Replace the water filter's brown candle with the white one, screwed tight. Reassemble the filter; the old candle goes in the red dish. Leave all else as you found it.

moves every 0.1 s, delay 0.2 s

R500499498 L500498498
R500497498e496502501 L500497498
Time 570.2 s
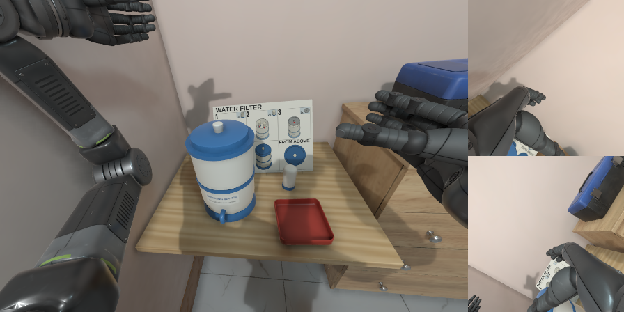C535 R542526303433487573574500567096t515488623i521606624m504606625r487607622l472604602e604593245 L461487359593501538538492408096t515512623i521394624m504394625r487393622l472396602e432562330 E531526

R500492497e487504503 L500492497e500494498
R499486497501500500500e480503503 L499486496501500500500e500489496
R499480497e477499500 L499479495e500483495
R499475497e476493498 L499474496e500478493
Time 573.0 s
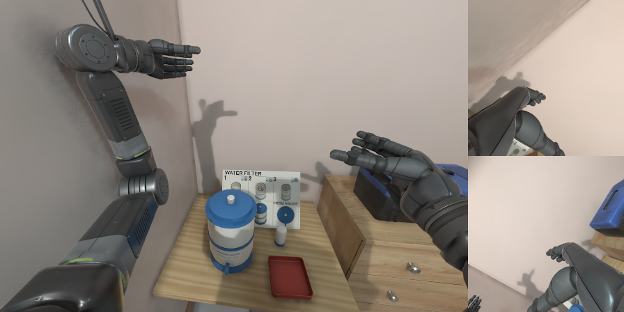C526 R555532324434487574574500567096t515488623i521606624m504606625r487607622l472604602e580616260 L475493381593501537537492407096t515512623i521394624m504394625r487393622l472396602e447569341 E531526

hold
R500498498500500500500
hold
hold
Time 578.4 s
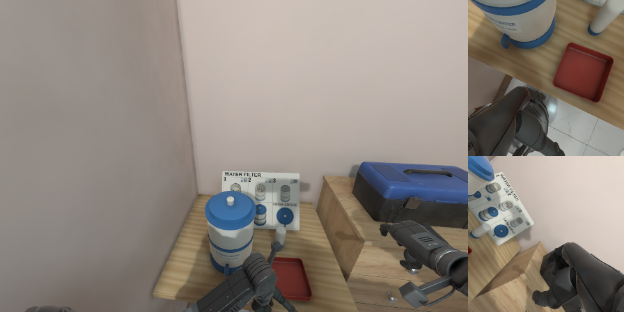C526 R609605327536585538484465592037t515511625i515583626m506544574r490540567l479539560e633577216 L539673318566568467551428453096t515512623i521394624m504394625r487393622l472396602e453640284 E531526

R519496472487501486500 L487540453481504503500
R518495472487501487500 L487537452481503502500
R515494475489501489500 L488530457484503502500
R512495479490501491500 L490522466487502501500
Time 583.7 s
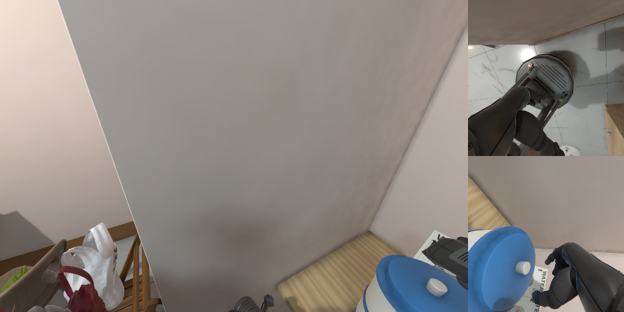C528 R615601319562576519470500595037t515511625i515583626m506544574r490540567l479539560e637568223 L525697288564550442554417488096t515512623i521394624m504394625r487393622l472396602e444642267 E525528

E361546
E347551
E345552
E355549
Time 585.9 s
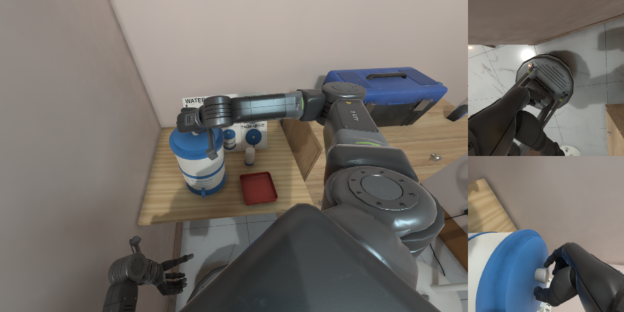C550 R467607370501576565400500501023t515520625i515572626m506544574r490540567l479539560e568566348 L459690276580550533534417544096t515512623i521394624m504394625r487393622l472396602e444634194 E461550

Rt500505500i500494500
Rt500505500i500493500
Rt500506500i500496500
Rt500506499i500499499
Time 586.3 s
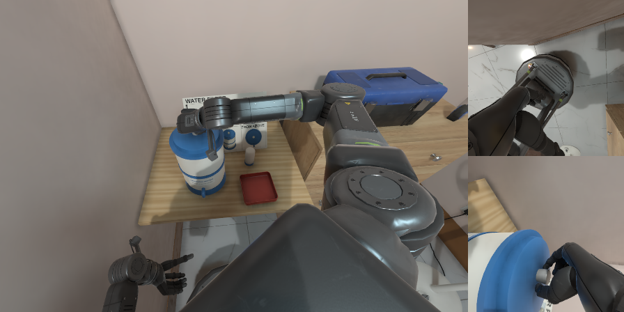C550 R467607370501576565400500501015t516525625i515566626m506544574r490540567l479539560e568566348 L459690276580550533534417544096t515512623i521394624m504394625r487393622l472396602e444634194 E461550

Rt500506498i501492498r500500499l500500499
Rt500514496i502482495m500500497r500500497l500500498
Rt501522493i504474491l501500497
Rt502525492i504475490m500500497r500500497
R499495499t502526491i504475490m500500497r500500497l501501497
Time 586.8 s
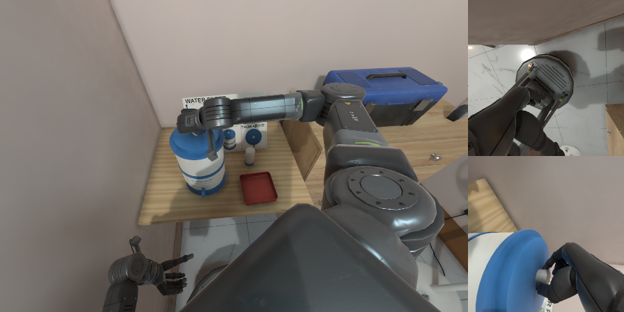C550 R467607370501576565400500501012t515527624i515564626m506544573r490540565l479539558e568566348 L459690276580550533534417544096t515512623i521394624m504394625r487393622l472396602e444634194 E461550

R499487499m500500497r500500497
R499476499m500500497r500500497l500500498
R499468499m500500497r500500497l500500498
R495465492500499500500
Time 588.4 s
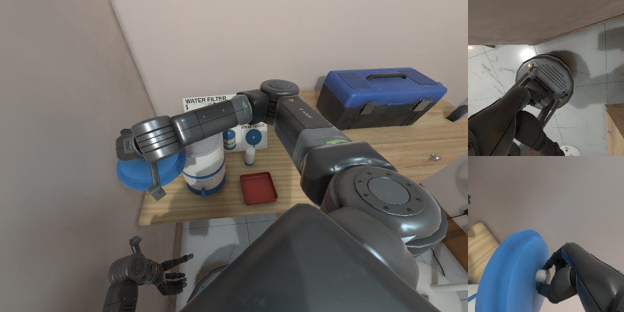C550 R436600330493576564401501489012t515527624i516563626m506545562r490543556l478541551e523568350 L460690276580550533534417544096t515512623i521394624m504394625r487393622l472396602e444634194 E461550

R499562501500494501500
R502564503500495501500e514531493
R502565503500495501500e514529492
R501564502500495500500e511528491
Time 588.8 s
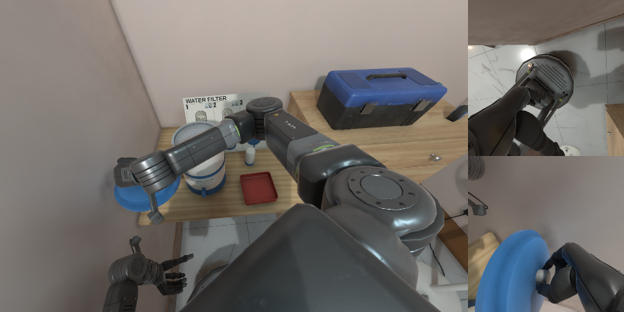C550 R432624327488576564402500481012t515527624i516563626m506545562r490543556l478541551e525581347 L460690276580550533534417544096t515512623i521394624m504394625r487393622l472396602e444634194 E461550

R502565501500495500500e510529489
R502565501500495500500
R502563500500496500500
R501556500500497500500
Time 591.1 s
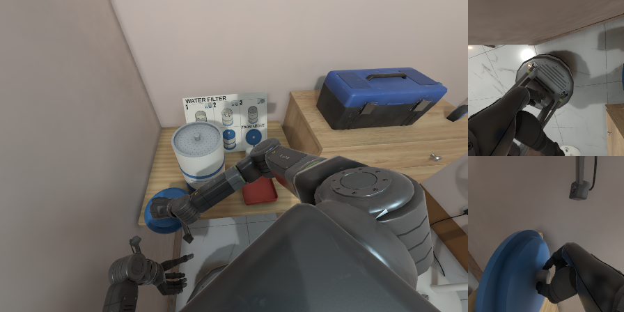C550 R433673328482576562404500472013t516526625i515564626m506545562r490543556l478541551e529603335 L460690276580550533534417544096t515512623i521394624m504394625r487393622l472396602e444634194 E461550

R500498500t500499500i500501500
R500497500t500499500i500501500
R500496500t500499500i500502500
R500490500t500498500i500502500
R500484500t500495499i500506499m500500502r500499501l500499501
R500475500t500490499i500511499m500499506r500500503l501498503
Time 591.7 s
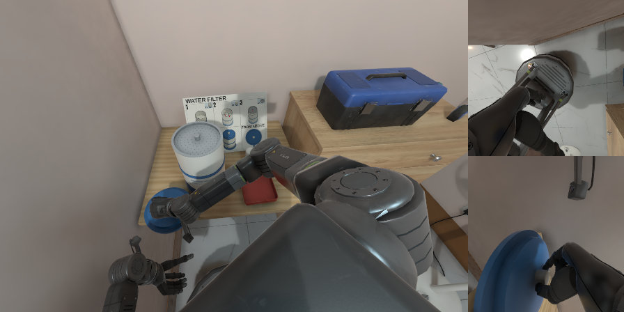C550 R433671328481576562404500472017t516523625i515567626m506545562r490543556l478541551e530602336 L460690276580550533534417544096t515512623i521394624m504394625r487393622l472396602e444634194 E461550

R501469500t500491500i500511500m500499508r500498506l500498505e500483512
R503460500t500495500m500499507r500499503
R507454501500501499500m500500506r500497504l500500502
R512447504500502499500r500498504l501500502
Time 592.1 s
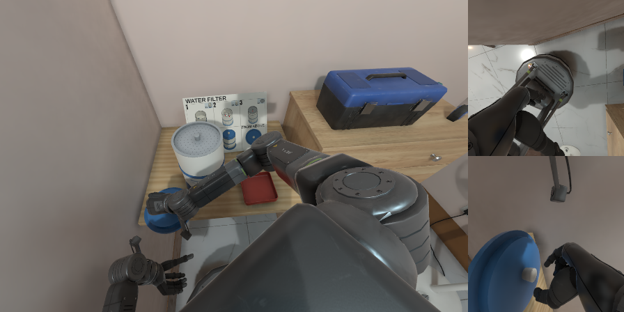C550 R433659328481576562404500472031t516515624i515578626m506543571r490541561l478539556e530597340 L460690276580550533534417544096t515512623i521394624m504394625r487393622l472396602e444634194 E461550

R516443505e514470517
R519442506499502500500e516467517
R520441506499503500500r500501501l500500502e517466516
R522443508r500501501e519467513
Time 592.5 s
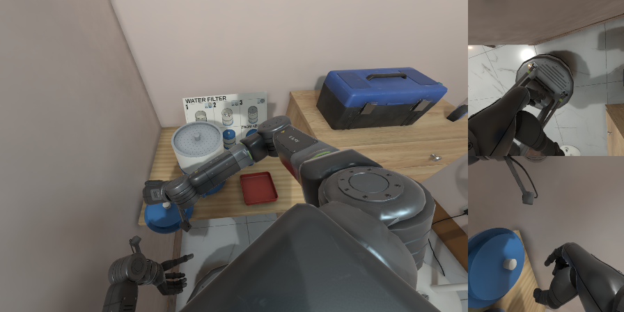C550 R439638330483576562403500474031t516515624i515578626m506544574r490539565l479539558e535586346 L460690276580550533534417544096t515512623i521394624m504394625r487393622l472396602e444634194 E461550

R523443511500503499500e522466512
R525445517500503500500r500500501e527466509
R526449522500503500500e533466507
R527455531500503500500e538468503
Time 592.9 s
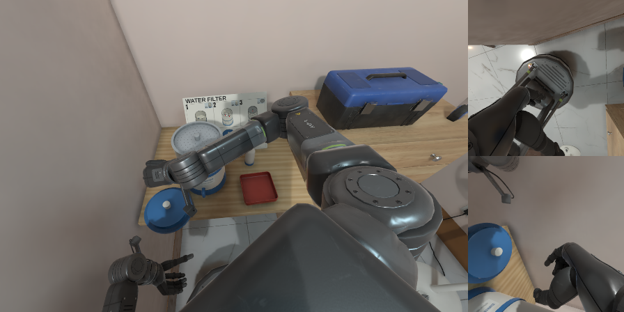C550 R447620334485576563403500477031t516515624i515578626m506544574r490540566l479539559e544573351 L460690276580550533534417544096t515512623i521394624m504394625r487393622l472396602e444634194 E461550

R528461538500503499500t499501500e542468500
R527470544499503499500
R527476549499503500500
R526485552
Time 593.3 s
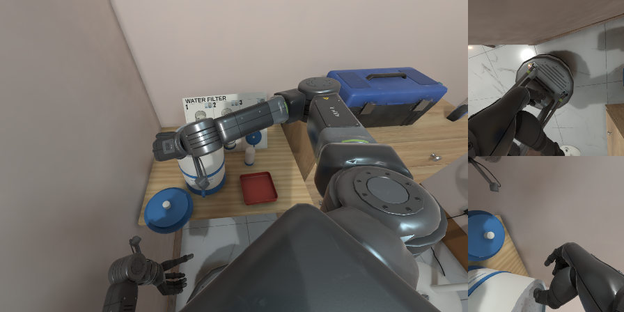C550 R457605347488577563402500480031t515515624i515578626m506544574r490540566l479539559e559562351 L459690276580550533534417544096t515512623i521394624m504394625r487393622l472396602e444634194 E461550

R525492552500502500500
R520501542
R514509529
R507510513500501500500
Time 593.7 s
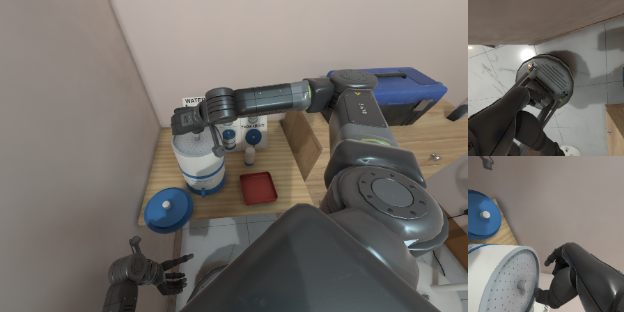C550 R467602367489577563401500483031t515515624i515578626m506544574r490540566l479539559e572558348 L459690276580550533534417544096t515512623i521394624m504394625r487393622l472396602e443634194 E461550

hold
R499500500
hold
hold
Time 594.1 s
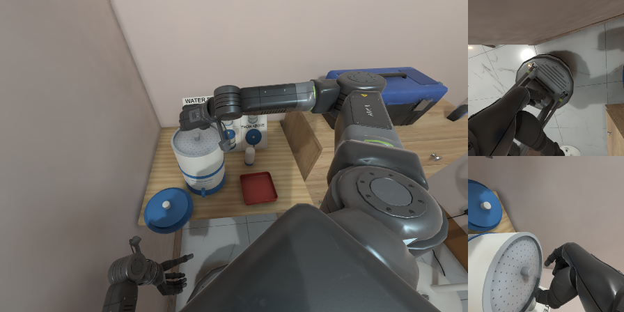C550 R468604370489577563401500484031t515515624i515578626m506544574r490540566l479539559e574559347 L459690276580550533534417544096t515512623i521394624m504394625r487393622l472396602e444634194 E461550

hold
hold
R498499498
hold
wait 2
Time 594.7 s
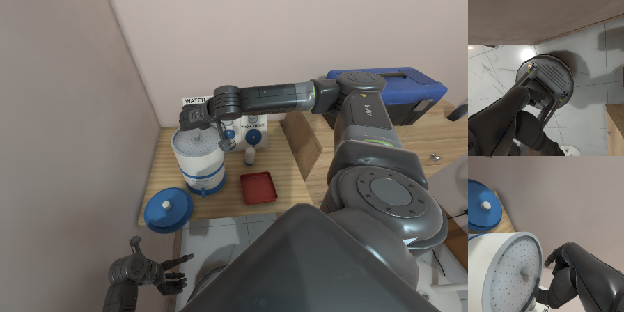C550 R468604369489577563401500484031t515515624i515578626m506544574r490540566l479539559e574559347 L459690276580550533534417544096t515512623i521394624m504394625r487393622l472396602e444634194 E461550

R498510500t500503500i499497499
R498520501t500505500i499495499
R498525500i500495500
R498521500t500504500i500496500
R498517499t500503500i500496500
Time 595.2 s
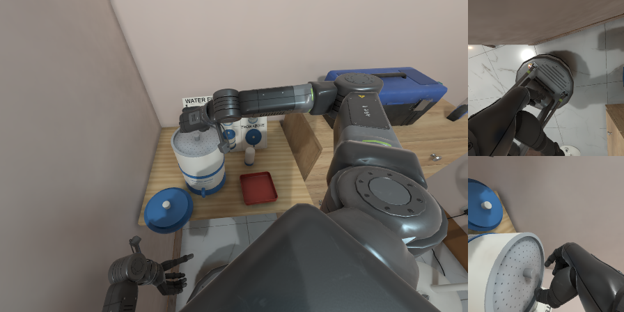C550 R467609370490577563401500484026t515519624i515575625m506544574r490540566l479539559e573561347 L459690276580550533534417544096t515512623i521394624m504394625r487393622l472396602e444634194 E461550

R499513499t500503500i500496500
R499507499t500503500i500496500
R500503499t500504500i500496500
Ri500496500
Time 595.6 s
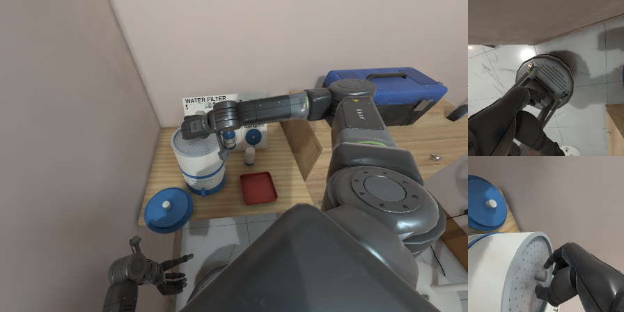C550 R467615370490577563401500484019t515523624i515570625m506544574r490540566l479539559e572564347 L459690276580550533534417544096t515512623i521394624m504394625r487393622l472396602e444634194 E461550

Rt500504500i500496500
Rt500504500i500496500
Rt500504500i500496500
Rt500504500i500496500
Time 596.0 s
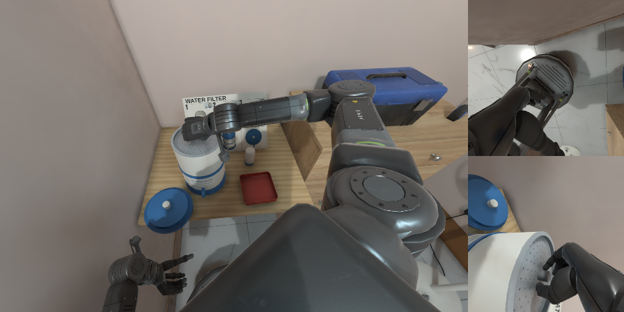C550 R467616370489577563401500484013t515527624i515566625m506544574r490540566l479539559e572564347 L459690276580550533534417544096t515512623i521394624m504394625r487393622l472396602e444634194 E461550

Rt500504500i499500500
Rt500504500i500501500
R499495499t500507498i501491498r500500499
R499487499t501514495i503481494m500500497r500500497l501501498
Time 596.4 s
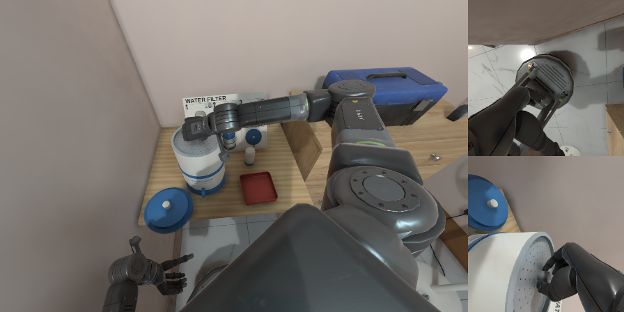C550 R467616370489577563401500484008t515531624i515565626m506544574r490540566l479539559e572564347 L459690276580550533534417544096t515512623i521394624m504394625r487393622l472396602e444634194 E461550

R498477499t502521492i504474490
R499468499t502522492i504477491m500500497r500500497l501500497e501484501
R507466503500502499500t502523492i504477491m500500497r500500497l500500498
R522467510500506499500m500500497r500500497l500500498
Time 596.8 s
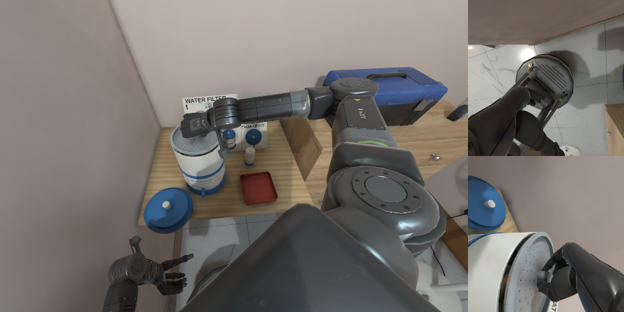C550 R467609370489577563401500484006t515531624i515561625m507544571r490540563l479540557e573561347 L459690276580550533534417544096t515512623i521394624m504394625r487393622l472396602e444634194 E461550

R538476518500510500500m500500497r500500497l500500498
R550485525500512500500
R556494527500514500500m500500497r500501497l500501498
R557499527500516500500
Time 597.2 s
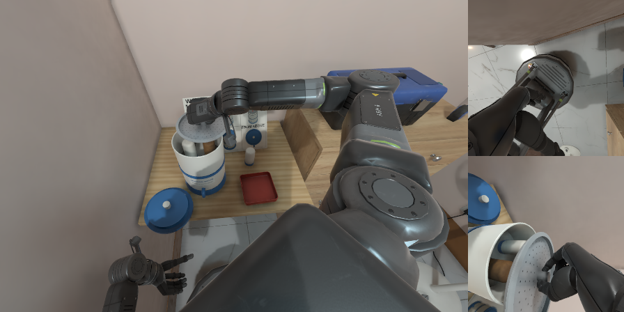C550 R479600376496577564400500494006t515531624i515561625m507544568r490540560l479540554e582557343 L459690276580550533534417544096t515512623i521394624m504394625r487393622l472396602e444634194 E461550

R557505522501517500500t503524491i504478491m500500497l500501498
R557511516500518499500m500500497r499501498l500501498
R558517508500518499500
R557522500500519499500
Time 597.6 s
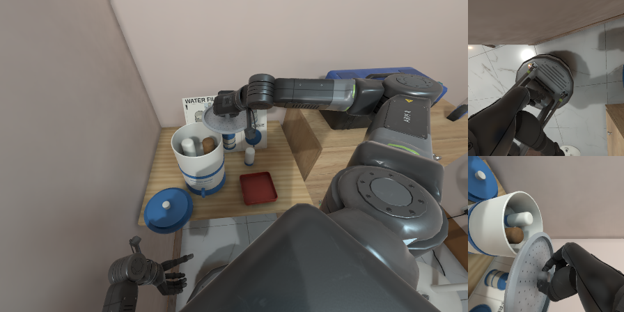C550 R501602385509577563401500515006t515531624i515561625m507544564r490541557l478541552e596555334 L459690276580550533534417544096t515512623i521394624m504394625r487393622l472396602e443634194 E461550

R555528492500520500500m500501499r500502499
R551531486500520500500
R548534481500520500500
R546536477500521499500
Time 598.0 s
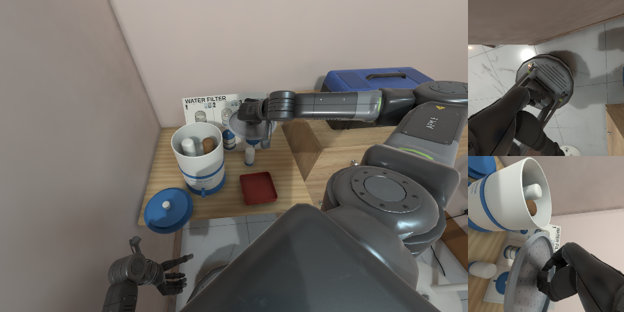C550 R523611384525577559408500539006t515531624i515561625m507545562r490543556l478542551e605553324 L459690276580550533534417544096t515512623i521394624m504394625r487393622l472396602e443634194 E461550

R543537474500521499500e510499488
R540537472500520499500e506501493
R539539470500520499500e503503498
R538539469500520499500
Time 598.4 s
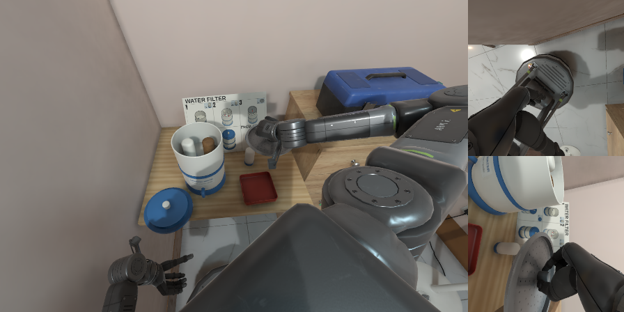C550 R542627373541577549423500564006t515531624i516561625m507545562r490543556l478542551e609552319 L459689276580550533534417544096t515512623i521394624m504394625r487393622l472396602e443634194 E461550

R537540468500520500500
R536540468500520500500
R536540468500519500500
R536541469500518499500
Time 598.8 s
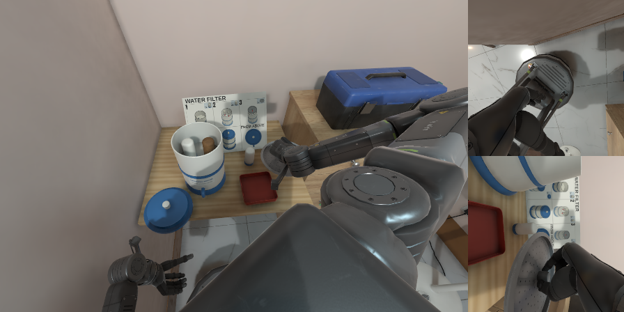C550 R556640362551577539439500580006t515531624i516561625m507545562r490543556l478542551e608553321 L459689276580550533534417544096t515512623i521394624m504394625r487393622l472396602e443634194 E461550

R535541470500517499500
R535543470500516499500
R532543472500514500500
R529544474500513500500
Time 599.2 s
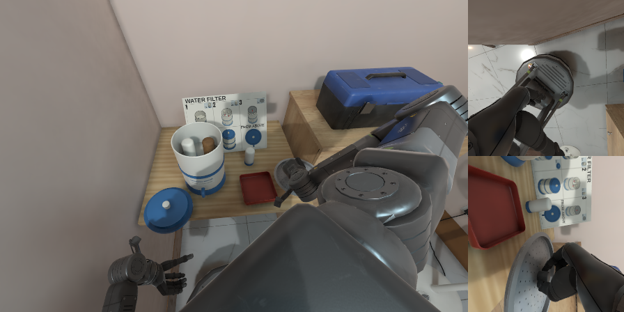C550 R570656351558577527459500591006t515531624i516561625m507545562r490543556l478542551e603559327 L459689276580550533534417544096t515512623i521394624m504394625r487393622l472396602e443634194 E461550

R522539480500510500500
R512531488499507499500e487524507
R504522496
R500517499
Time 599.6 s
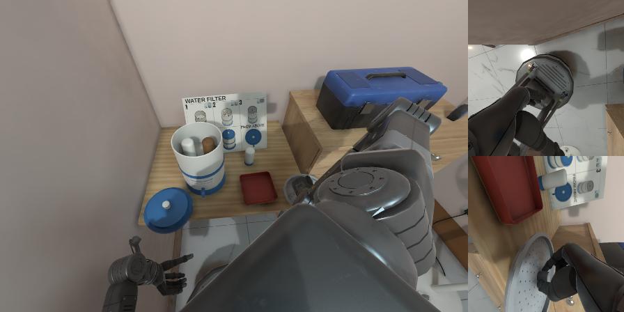C550 R580673342561577518472500596006t515531624i516561625m507545562r490543556l478542551e596569331 L459689276580550533534417544096t515512623i521394624m504394625r487393622l472396602e443634194 E461550

R499514500500500500500
R498514500
R498510500
hold
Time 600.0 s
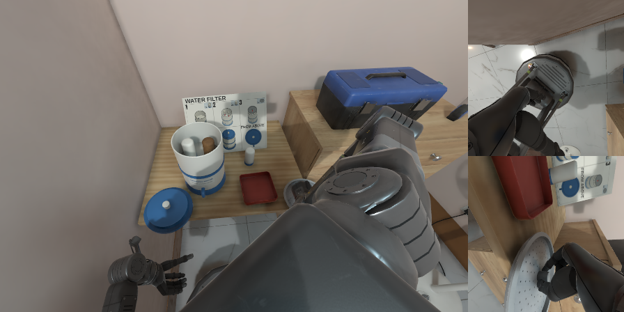C550 R580678342562577518472500596006t515531624i516561625m507545562r490543556l478542551e593574332 L459689276580550533534417544096t515512623i521394624m504394625r487393622l472396602e443634194 E461550

R499500501
hold
R499499500
Rt502518494i502483494
Rt501506498i501494498
